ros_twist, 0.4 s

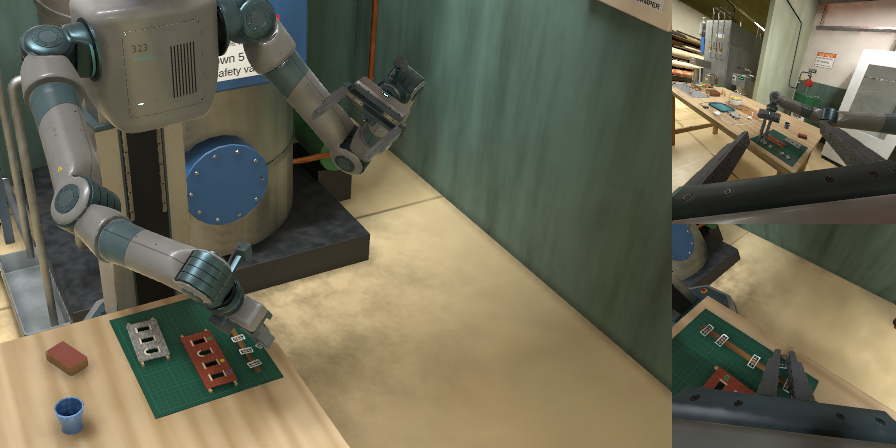R 757 -109 35, -17 51 -85, 95 32 0, 14. L 542 206 281, 41 -91 -7, -83 -40 39, 128. Camera 1858 -720 1104, -69 48 -54, 55 83 3

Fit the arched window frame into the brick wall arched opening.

right_twist: {linear: {x: -0.012, y: -0.025, z: 0.001}, angular: {x: -0.06, y: -0.01, z: -0.97}}
right_gripper: {position: 0.012}
left_twist: {linear: {x: 0.000, y: -0.001, z: 0.000}, angular: {x: 0.00, y: 0.00, z: 0.00}}
left_gripper: {position: 0.128}
